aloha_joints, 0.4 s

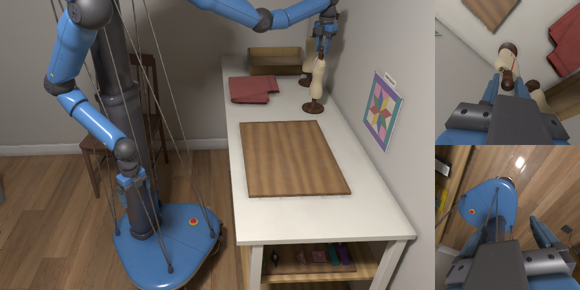R joints 2 -48 108 0 -60 13, 92 -216 772, 0 0 -100, -27 -96 0, 94. L joints 48 55 52 0 -107 -163, 506 681 1109, 0 0 -100, -90 43 0, 36. Torso joints 793. Base. Camera 839 -885 1683, -41 70 -58, 88 48 -3
[0.829, 0.952, 0.912, -0.001, -1.865, -2.845, 0.38, 0.040, -0.837, 1.883, 0.001, -1.047, 0.231, 1.00, 0.793, 0.000, 0.000, 0.000]

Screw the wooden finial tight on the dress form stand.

[0.830, 0.954, 0.907, 0.001, -1.862, -2.187, 0.38, 0.041, -0.837, 1.883, 0.001, -1.047, 0.230, 1.00, 0.793, 0.000, 0.000, 0.000]
